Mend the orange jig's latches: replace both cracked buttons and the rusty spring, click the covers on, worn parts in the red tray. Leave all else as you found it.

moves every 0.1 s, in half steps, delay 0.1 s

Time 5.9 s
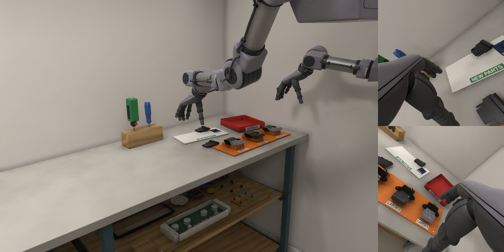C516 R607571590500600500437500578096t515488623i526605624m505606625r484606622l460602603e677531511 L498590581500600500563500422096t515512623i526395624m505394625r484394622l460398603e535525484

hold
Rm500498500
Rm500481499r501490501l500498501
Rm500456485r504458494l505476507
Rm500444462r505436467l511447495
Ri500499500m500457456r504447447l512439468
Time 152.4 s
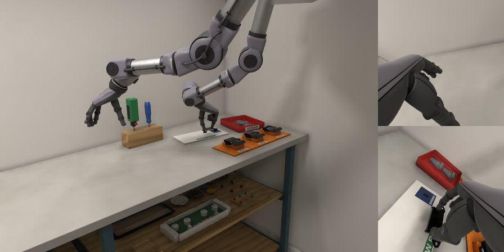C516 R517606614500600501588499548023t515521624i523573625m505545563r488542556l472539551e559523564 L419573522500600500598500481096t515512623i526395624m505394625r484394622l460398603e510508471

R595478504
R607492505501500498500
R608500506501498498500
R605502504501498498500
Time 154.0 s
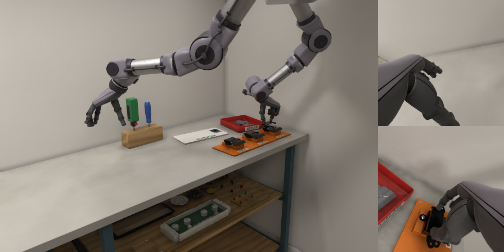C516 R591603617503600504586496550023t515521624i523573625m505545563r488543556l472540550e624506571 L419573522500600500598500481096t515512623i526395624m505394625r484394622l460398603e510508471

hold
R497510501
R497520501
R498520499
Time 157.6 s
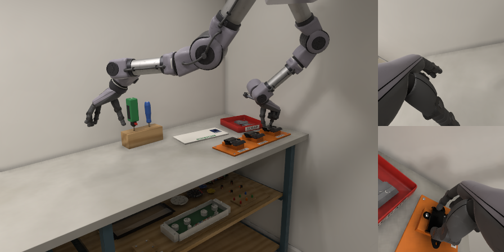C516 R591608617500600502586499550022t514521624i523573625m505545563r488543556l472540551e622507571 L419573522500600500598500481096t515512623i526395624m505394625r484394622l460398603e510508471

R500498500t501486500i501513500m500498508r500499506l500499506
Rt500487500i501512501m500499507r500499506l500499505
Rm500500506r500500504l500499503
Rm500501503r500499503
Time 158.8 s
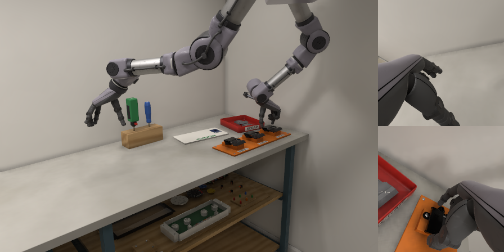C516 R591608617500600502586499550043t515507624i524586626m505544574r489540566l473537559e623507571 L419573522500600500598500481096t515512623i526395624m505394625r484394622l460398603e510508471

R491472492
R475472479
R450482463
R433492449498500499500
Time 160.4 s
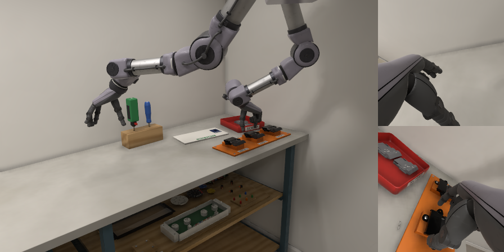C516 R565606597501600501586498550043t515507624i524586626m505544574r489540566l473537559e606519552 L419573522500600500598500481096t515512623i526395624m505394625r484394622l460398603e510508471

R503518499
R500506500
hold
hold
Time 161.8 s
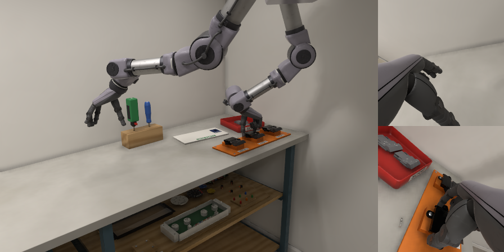C516 R565611597501600501586498550039t515507625i523578626m505544574r489540566l473537559e603520552 L419573522500600500598500481096t515512623i526395624m505394625r484394622l460398603e510508471

Rt505553482i496452477l500500497
Rm500500497r500500497
Rt507552480i496450474m500500497r500500497l500500498
R502496501500498500500m500500497l500500498
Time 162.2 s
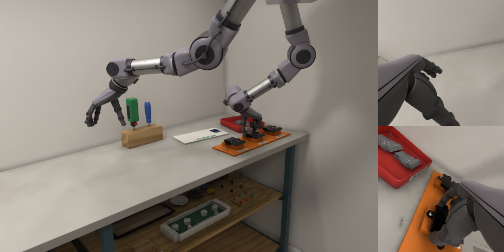C516 R565612597501600501587499550031t513514624i523576625m505544571r489540563l473537557e603520552 L419573522500600500598500481096t515512623i526395624m505394625r484394622l460398603e510508471

R502488501m500500497r500500497l500500498
R503482502t507548481i495447473m500500497r500501497l500500498
R503476502
R505476503m500500497r500501498l500501498
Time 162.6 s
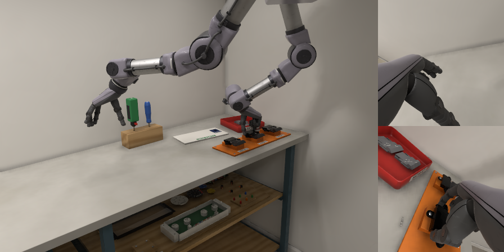C516 R564610597501600501586499550030t512516624i523578625m505544567r489540559l473537554e604520552 L419573522500600500598500481096t515512623i526395624m505394625r484394622l460398603e510508471

R502476501
R500476500t511544483i495444473m500500497r500501498l500501498
R500478500
R500484500
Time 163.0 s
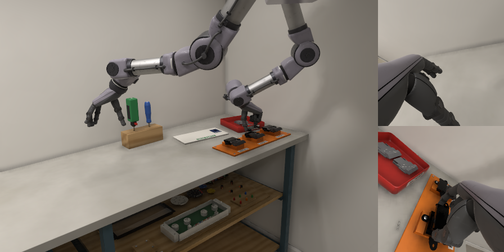C516 R565605597501600501586499551029t510518624i524581624m505544564r488541557l473538552e607518552 L419573522500600500598500481096t515512623i526395624m505394625r484394622l460398603e510508471

R500494500t511544482m500501499r500501499l500501499
R500498500
hold
hold
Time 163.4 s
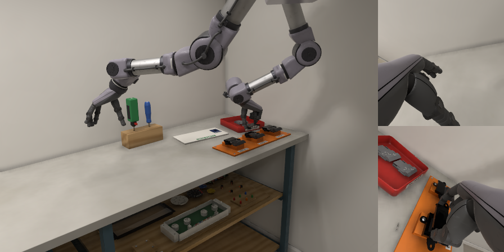C516 R565602597501600501586499551029t513518624i524581624m505545563r488543556l472539551e608518552 L419573522500600500598500481096t515512623i526395624m505394625r484394622l460398603e510508471

R481500507502500501500t509538487i496451481l500501500
R460502514503500502500t508530492i496457487r500501500l500501499
R435502522505500503500t508521496i497464492
R423500526506500506500t506518497i497468494
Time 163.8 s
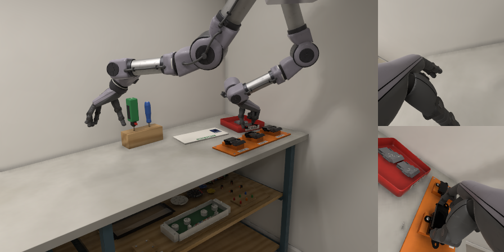C516 R561603598500600502586499551030t515518624i524581624m505545563r488543555l472540551e605519553 L419573522500600500598500481096t515512623i526395624m505394625r484394622l460398603e510508471

R413500532507500507500t505519497i498474495
R414502530508500505500t503522497i498478495
R409502529509500508500t502521497i498480495l500500501
R409500529509500508500t501520497i498481496
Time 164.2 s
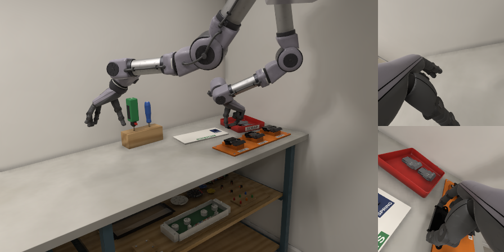C516 R543603605496600507586500551034t518511625i523575626m505545563r488544555l472540550e591524556 L419573522500600500598500481096t515512623i526395624m505394625r484394622l460398603e510508471

R411500531507500507500t501519497i498482496
R414506530507500507500t501518498i498483496
R426526526508500505500
R439546520507500504500t502517498
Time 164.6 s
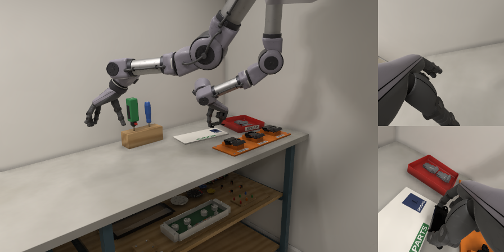C516 R524603612491599513586501550034t517511624i523576626m505545563r488544555l472540551e574525559 L419573522500600500598500481096t515512623i526395624m505394625r484394622l460398603e510508471

R465552510
R489548502i498484497
R500534500
R500518500t502517498
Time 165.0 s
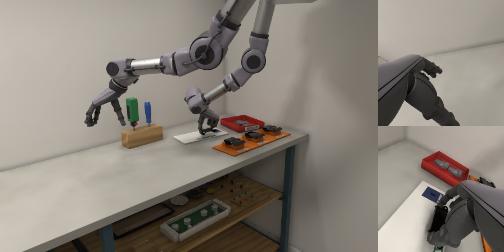C516 R515614615489598516586501550034t516510624i523575626m505545563r488544555l472540551e558524560 L419573522500600500598500481096t515512623i526395624m505394625r484394622l460398603e510508471

hold
hold
hold
Rt500508500i499492499
Rt500499500i500499500
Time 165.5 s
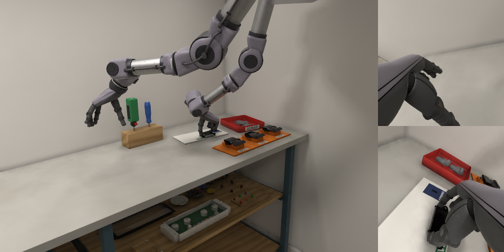C516 R515616615489598516586501551034t516511624i523576626m505545563r488544555l472540551e557524561 L419573522500600500598500481096t515512623i526395624m505394625r484394622l460398603e510508471

Ri500501500
hold
Rt501500500i500501500
Rt500499500i500501500
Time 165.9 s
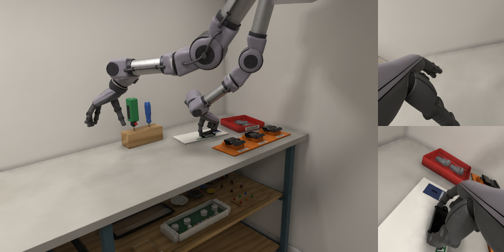C516 R515616615489598516586501551037t516509624i523577626m505545563r488544555l472540551e557524561 L419573522500600500598500481096t515512623i526395624m505394625r484394622l460398603e510508471

Rt500495500i500505500m500500501
Rt500496500i501507500m500499505r500498504l500499504
Rt499499500m500498507r500497506l501497505
Rt499502500i500502500m500498508r500499506l501498506
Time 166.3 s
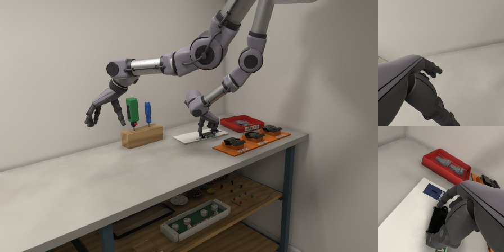C516 R515616615489598516586501551043t516505624i524582626m505544564r488543556l472540552e557524561 L419573522500600500598500481096t515512623i526395624m505394625r484394622l460398603e510508471

Rt499503500m500500506r500499506l500499504
Rt500503500m500501505r500499505l500500503
R500496500t500502500l500500502
R500492500
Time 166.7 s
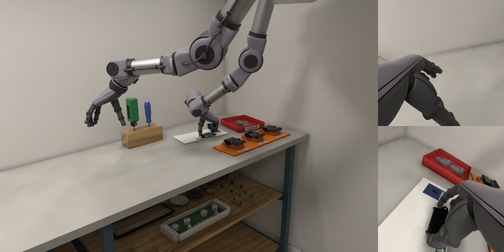C516 R515616615489598516586501551041t515508624i524584626m505543573r489541564l473538558e557524561 L419573522500600500598500481096t515512623i526395624m505394625r484394622l460398603e510508471

R500482500
R500464500
R513448494
R537440483498500499500
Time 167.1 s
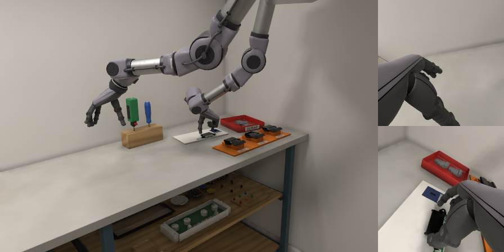C516 R515613615489598516586502550040t515509624i524584626m505544574r489540566l473538559e560524560 L419573522500600500598500481096t515512623i526395624m505394625r484394622l460398603e510508471

R562452471495500497500
R582476462493500496500
R590494456493500496500
R593502456492500495500
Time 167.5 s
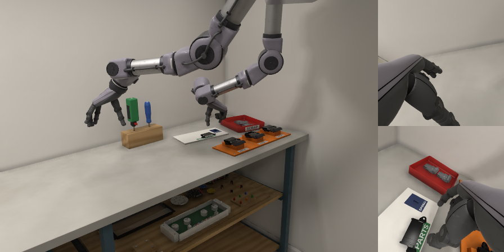C516 R527601609490599513586502550040t515509624i524584626m505544574r489540566l473538559e578525557 L419573522500600500598500481096t515512623i526395624m505394625r484394622l460398603e510508471

R590502456492500495500
R593500456493500493500
R593502456493500493500
R592502457492500495500
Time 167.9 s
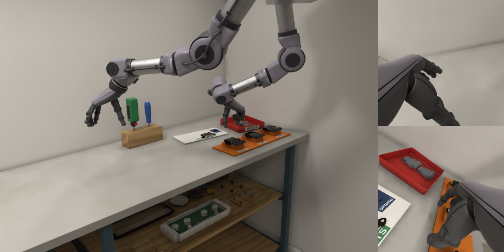C516 R547602599494600508586501551040t515509624i524584626m505544574r489540566l473538559e596523551 L419573522500600500598500481096t515512623i526395624m505394625r484394622l460398603e510508471

R592502457492500495500
R587500458493500496500
R573504464495500497500
R555512474497500498500
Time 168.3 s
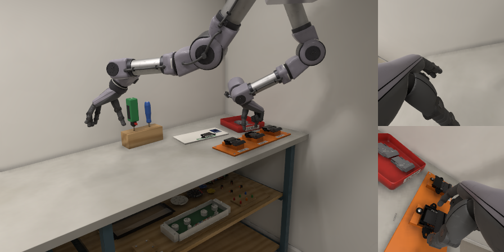C516 R567602590498600502586501551040t515509624i524584626m505544574r489540566l473538559e611516545 L419573522500600500598500481096t515512623i526395624m505394625r484394622l460398603e510508471

R531512485
R512506493
R503502499
hold
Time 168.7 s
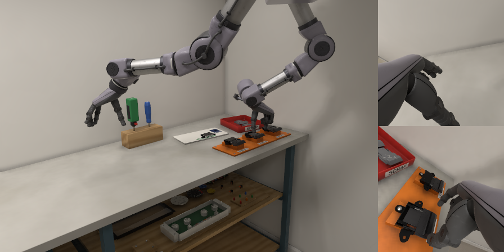C516 R575604586499600500586501551040t515509624i524584626m505544574r489540566l473538559e616514542 L419573522500600500598500481096t515512623i526395624m505394625r484394622l460398603e510508471

hold
R500520500499500497500
R498536499
R498530499
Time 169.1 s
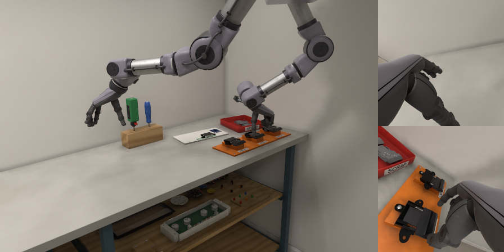C516 R575607586500600500586500551040t515509624i524584626m505544574r489540566l473538559e615514543 L419573522500600500598500481096t515512623i526395624m505394625r484394622l460398603e510508471

R500514500
R500506500
hold
hold
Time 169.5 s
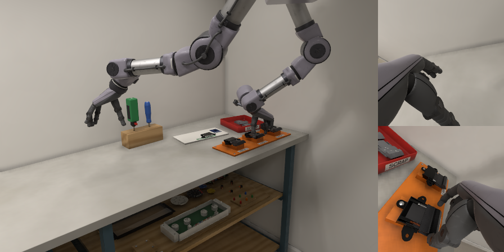C516 R575610586500600500586500551040t515509624i524584626m505544574r489540566l473538559e613515543 L419573522500600500598500481096t515512623i526395624m505394625r484394622l460398603e510508471

hold
Rt500502500i500497500
Rt500503500i500496500
Ri500496500
Rt500503500i500495500
Rt500503500i500495500
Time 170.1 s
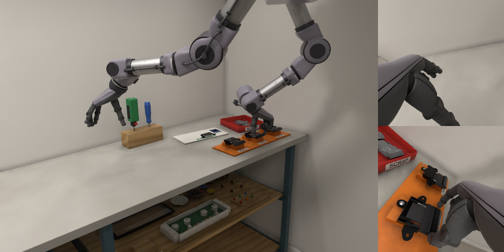C516 R575610586500600500586500551036t515511624i523580626m505544574r489540566l473538559e613516543 L419573522500600500598500481096t515512623i526395624m505394625r484394622l460398603e510508471

Rt500503500i500495500
Rt500498500i500494500
Rt500498500i500494500
Rt500501500i500498500
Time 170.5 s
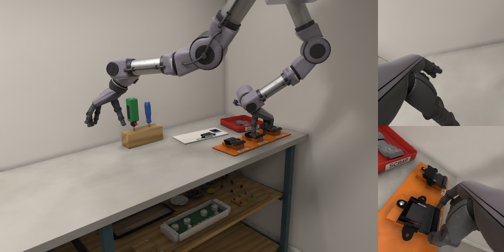C516 R575610586500600500586500551033t515511624i523575626m505544574r489540566l473538559e613516543 L419573522500600500598500481096t515512623i526395624m505394625r484394622l460398603e510508471

Rt500509500i500495499m500500499r500500499
Rt500516499i499490498m500500497r500500497l500500497
Rt501517498i499487497
R500498500i499486497m500500497r500500497
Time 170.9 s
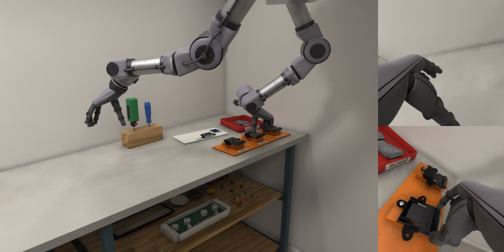C516 R575610586500600500586500551031t514513625i523574626m505544572r489540564l473538558e613516543 L419573522500600500598500481096t515512623i526395624m505394625r484394622l460398603e510508471

R500496500t502516498i499484496m500500497r500500497l500500498
R500492500503500502500m500500497l500500498
R501488498507500507500m500500497r500500497l500500498
R502484497512500510500
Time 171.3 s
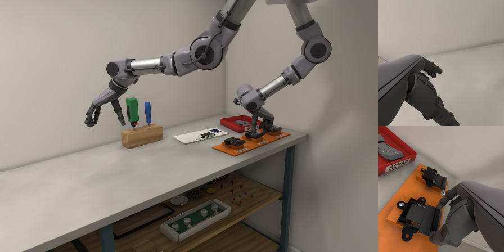C516 R575609586499600502586500551030t514514624i523573626m505544569r489540561l473538555e613515543 L419573522500600500598500481096t515512623i526395624m505394625r484394622l460398603e510508471

R504478498514500511500t502516498m500500497r500501497l500501498
R493480500511500509500
R476490504
R450498508t503516498m500500497r500501498l500501498
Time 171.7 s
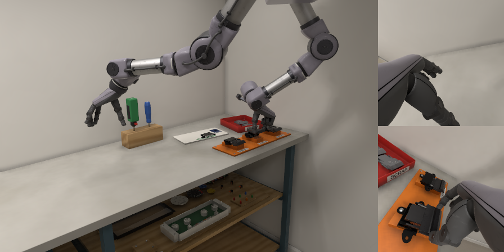C516 R574605586492599510586502550030t514514624i523573626m505544566r488541557l473539553e617512539 L419573522500600500598500481096t515512623i526395624m505394625r484394622l460398603e510508471

R433500511
R423500512498500499500
R419502512
R415502514498500499500
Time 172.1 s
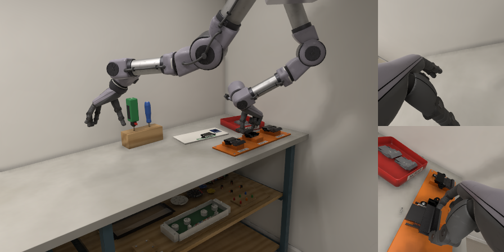C516 R559605588492599509586502551030t514513624i523573626m505544563r488542556l472539551e608518540 L419573522500600500598500481096t515512623i526395624m505394625r484394622l460398603e510508471

R413500513497500498500
R418508513
R426522511498500499500
R444534509
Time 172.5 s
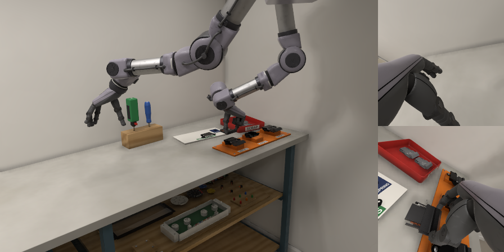C516 R543606590493599508586502551030t514513624i523573626m505544563r488542556l472539551e592523544 L419573522500600500598500481096t515512623i526395624m505394625r484394622l460398603e510508471

R471540505
R491534503493500493500
R494516506481500485500
R491500511473500480500
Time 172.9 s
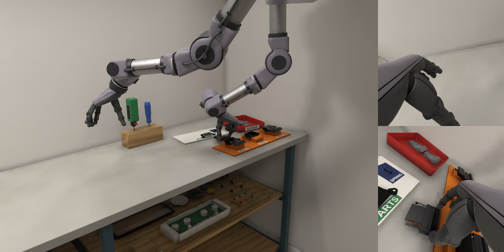C516 R536614592498600504586500550030t514513624i523573626m505544563r488542556l472539551e580525547 L419573522500600500598500481096t515512623i526395624m505394625r484394622l460398603e510508471

R491496513469500475500
R492494512469500475500
R490490512474500478500
R491488511477500480500
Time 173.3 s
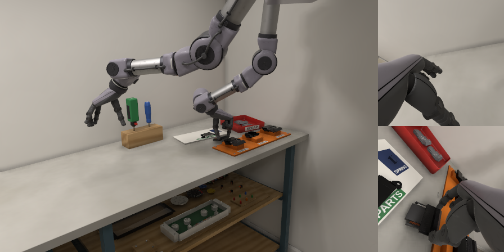C516 R534613593515597482586497551030t514513624i523573626m505544563r488542556l472539551e569525555 L419573522500600500598500481096t515512623i526395624m505394625r484394622l460398603e510508471

R492490509478500483500
R497492505484500487500
R501494498
R507496490502500501500
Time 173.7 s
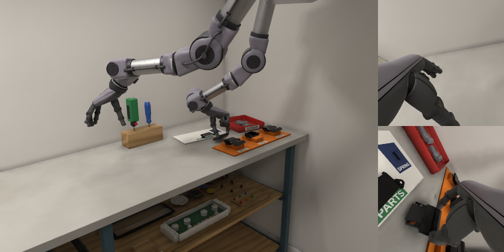C516 R533610594525592469586494551030t514513624i523573626m505544563r488542556l472539551e559524561 L419573522500600500598500481096t515512623i526395624m505394625r484394622l460398603e510508471

R511492486507500507500
R516484482514500511500
R522478474522500517500
R520480477521500516500
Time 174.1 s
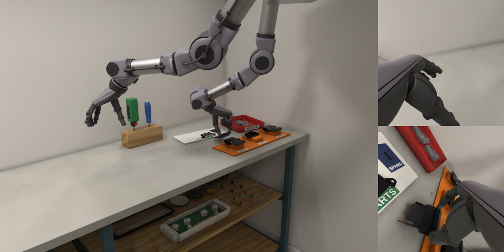C516 R536608591519595476586495551030t514513624i523573626m505544563r488542556l472539551e567525558 L419573522500600500598500481096t515512623i526395624m505394625r484394622l460398603e510508471

R510490488511500509500
hold
Rt504516498m500501500r500501500l500501500
hold
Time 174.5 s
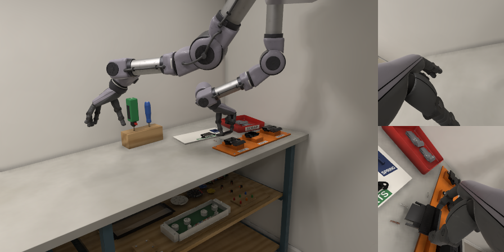C516 R537606589513598483586497551030t514513624i523573626m505544563r488542556l472540551e576526552 L419573522500600500598500481096t515512623i526395624m505394625r484394622l460398603e510508471

hold
R513486499
R531474496502500501500
R560478491507500504500
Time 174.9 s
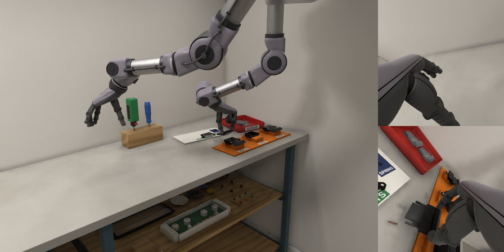C516 R539604589513598483586497551031t516513625i523573626m505545563r488543556l472540551e577526552 L419573522500600500598500481096t515512623i526395624m505394625r484394622l460398603e510508471

R582490487513502506500
R599498483516502508500t501517498
R601500484517502511500
R600500486517502511500
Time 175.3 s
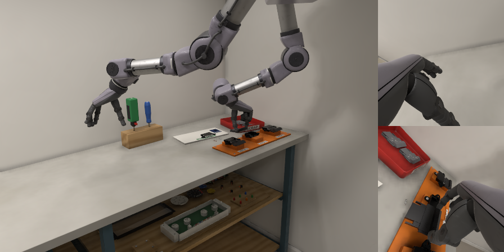C516 R557602587508599493587497550030t516513625i523573626m505545563r488543556l472540551e595523547 L419573522500600500598500481096t515512623i526395624m505394625r484394622l460398603e510508471

R590502487516502508500
R569508490511502505500
R546512492505500503500
R520508499
